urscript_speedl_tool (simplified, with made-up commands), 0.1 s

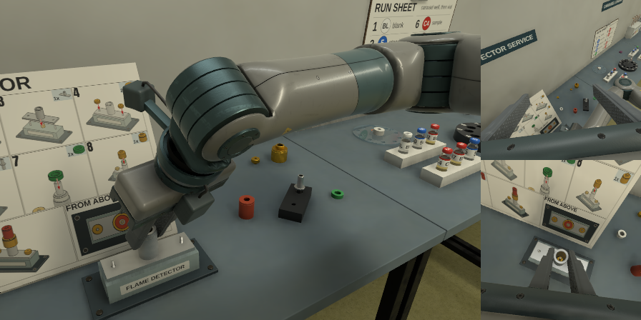R -120 319 391, -40 83 38, 69 0 73, 27. L -97 -188 319, 13 55 82, 99 -6 -12, 128. Camera 402, 1 46 89, 100 -3 0

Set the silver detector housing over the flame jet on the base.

right: speedl(in_tool([-0.001, 0.003, 0.003, 0.03, -0.02, -0.04]), a=5)
right: rq_move(255)
left: speedl(in_tool([0.000, 0.000, 0.000, 0.00, 0.00, 0.00]), a=5)
left: rq_move(0)
